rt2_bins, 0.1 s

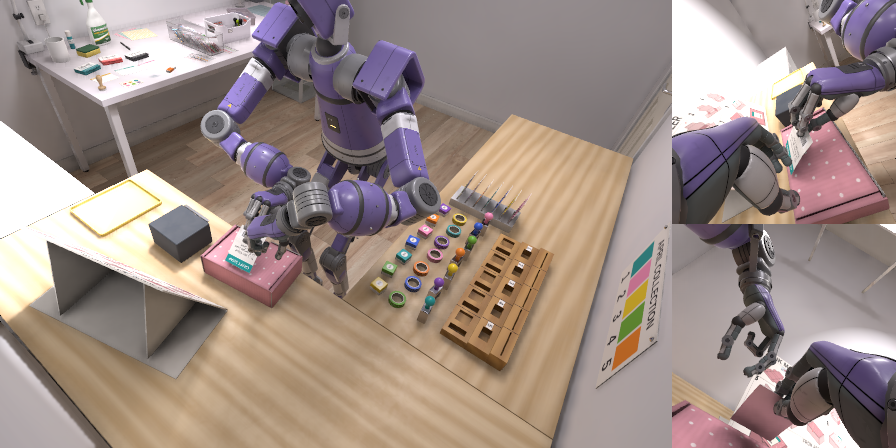R 496 125 140, 84 15 -53, 52 7 85, 0, tips 15 41 124, 24 51 126, 6 52 125, -10 43 56. L 522 211 157, 0 0 -100, -36 93 0, 31, tips 15 -24 125, 23 -70 126, 6 -70 125, -10 -40 66. Base. Camera 932 670 838, -60 -41 -69, -63 77 9

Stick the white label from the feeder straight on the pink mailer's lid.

0 125 127 124 129 126 128 254 128 128 128 128 128 128 128 128 128 128 128 128 128 125 126 128 128 128 172 128 128 128 128 128 128 128 128 128 128 128 128 128 128 128
